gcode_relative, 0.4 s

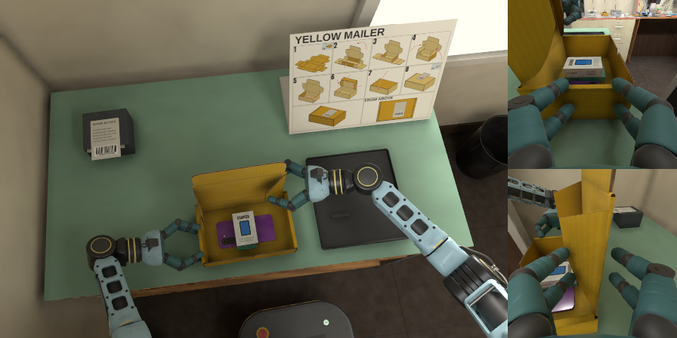R 503 54 136, 15 95 -26, 99 -16 0, 49, tips 19 -34 131, 19 30 131, -19 30 131, -19 -31 131. L 411 266 65, 0 -96 -28, -100 1 -2, 51, tips 20 31 131, 19 -36 131, -19 -32 130, -19 37 131. Base. Camera 237 163 1104, 31 -7 -95, -17 -99 1

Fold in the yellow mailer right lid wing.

T1 G91 G1 X5.5 Y-0.1 Z4.6 A0.5 B-0.1 C-1.5 S47.8
T2 G91 G1 X0.0 Y0.0 Z0.0 A0.0 B0.0 C0.0 S59.2
